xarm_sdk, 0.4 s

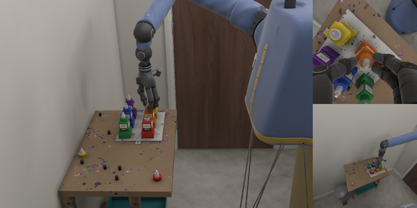R 617 -241 126, 0 0 -100, -60 80 0, 32, tips 0 -28 176, 15 27 177, -15 26 177. Base. Camera 412 1325 946, 9 -88 -46, -100 -7 -6
arm.set_servo_cartesian([616.7, -241.3, 125.9, 179.8, -0.1, -142.9])
arm.set_gripper_position(177)
arm.move_thumb(0.0, -27.6, 175.6)
arm.move_index(15.2, 26.8, 177.3)
arm.move_middle(-15.2, 26.4, 177.2)
base.move(0.0, 0.0, 0.0)

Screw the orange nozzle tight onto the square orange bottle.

arm.set_servo_cartesian([617.7, -239.4, 125.7, 180.0, 0.0, -98.8])
arm.set_gripper_position(192)
arm.move_thumb(0.0, -29.3, 176.6)
arm.move_index(15.2, 27.4, 177.8)
arm.move_middle(-15.2, 27.4, 177.7)
